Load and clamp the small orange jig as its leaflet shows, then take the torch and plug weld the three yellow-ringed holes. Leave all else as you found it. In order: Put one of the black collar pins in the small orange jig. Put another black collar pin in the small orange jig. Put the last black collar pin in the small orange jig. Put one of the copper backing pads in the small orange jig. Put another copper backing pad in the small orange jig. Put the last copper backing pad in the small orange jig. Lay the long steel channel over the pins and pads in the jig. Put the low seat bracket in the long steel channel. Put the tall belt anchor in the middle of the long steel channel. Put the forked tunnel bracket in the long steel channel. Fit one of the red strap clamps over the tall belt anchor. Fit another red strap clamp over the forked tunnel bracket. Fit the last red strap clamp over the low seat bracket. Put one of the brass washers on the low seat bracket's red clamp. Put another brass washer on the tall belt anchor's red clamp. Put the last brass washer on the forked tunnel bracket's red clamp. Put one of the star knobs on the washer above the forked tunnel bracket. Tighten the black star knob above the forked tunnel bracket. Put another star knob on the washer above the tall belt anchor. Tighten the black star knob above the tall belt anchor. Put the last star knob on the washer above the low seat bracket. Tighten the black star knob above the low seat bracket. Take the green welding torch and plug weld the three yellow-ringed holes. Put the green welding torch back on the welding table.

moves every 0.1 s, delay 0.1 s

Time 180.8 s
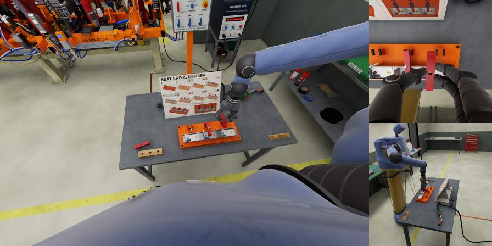C558 R564673365499600501599501510014t500481676i515518678m485518678e655536345 E492558

R514524499500497499500
R503518499
R498509499
hold
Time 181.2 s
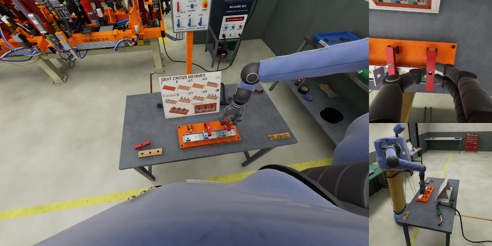C558 R570682365500600500599500515014t500481676i515518678m485518678e661544339 E492558

R499497498500500500500
hold
hold
hold
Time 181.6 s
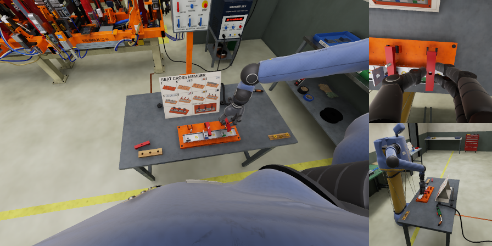C558 R570683365500600500599500515014t500481676i515518678m485518678e661545339 E492558

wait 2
R499498499
hold
R498498499
hold
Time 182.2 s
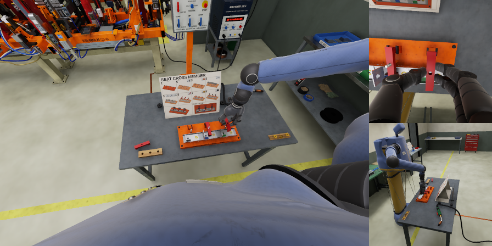C558 R570683365500600500599500515014t500481676i515518678m485518678e661545339 E492558

R499498500
hold
R499499499
R499500500500500499500
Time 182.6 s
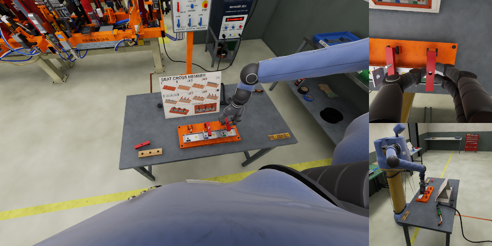C558 R570683365500600500599500515014t500481676i515518678m485518678e661545339 E492558

R499502501500500498500
R499503501
R499504499500500499500e502511499
R500504499e505513496
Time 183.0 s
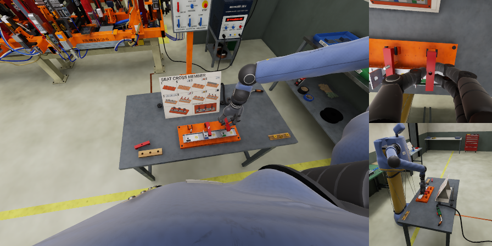C558 R570684365501600500599499515014t500481676i515518678m485518678e659545341 E492558

R500503498e505512495
Re503509497
hold
R499502499
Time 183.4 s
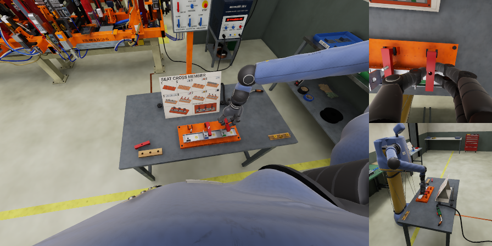C558 R570685366502600500599498515014t500481676i515517678m485518678e660549341 E492558

hold
R500501498
R500498498
R499495498
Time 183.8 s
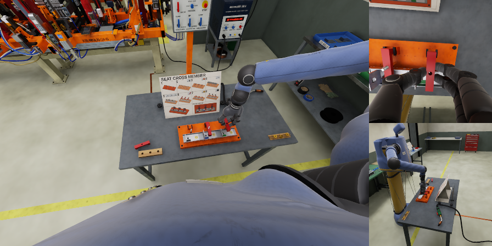C558 R570685366502600500599498515014t500481676i515517678m485517678e660549341 E492558

R499494498
R499495498
R499499498
R499502498
